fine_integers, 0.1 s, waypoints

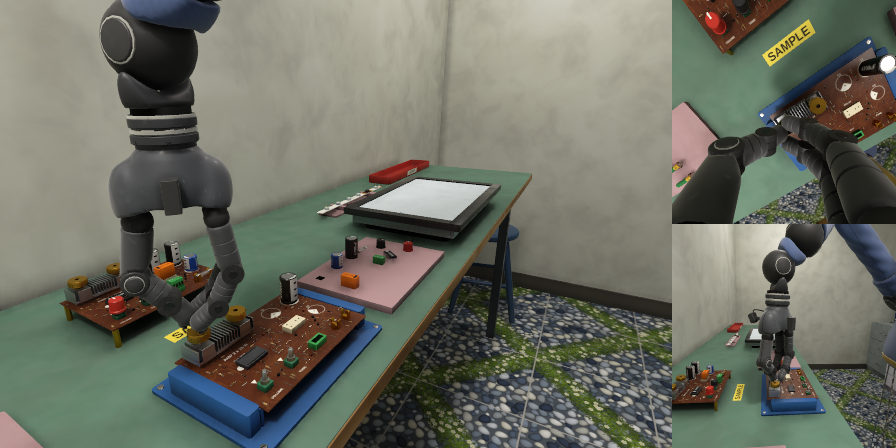R 655 308 94, 1 -1 -100, -45 -89 1, 0, tips 0 -6 175, 15 6 177, -15 7 177. Camera 279 472 311, 65 -69 -31, -73 -69 -1
65475,30757,9372,30471,-7210,279,0,0,-646,17501,1517,632,17740,-1517,735,17730

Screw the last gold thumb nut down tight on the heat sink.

65304,30781,9294,31140,3198,173,0,0,-696,17517,1517,660,17754,-1517,657,17745
